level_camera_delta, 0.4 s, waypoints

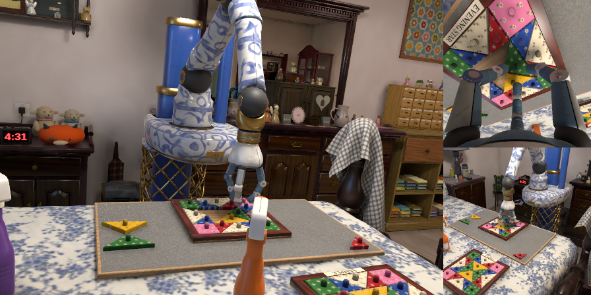R 84 317 943, 0 100 -1, 70 0 -71, 36, tips 0 -26 147, 23 13 147, -22 13 146. Base. Camera 388, 2 20 98, 99 -10 0

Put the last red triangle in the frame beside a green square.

R500487501500500500501t500500500i500500500m500499500 B500500500
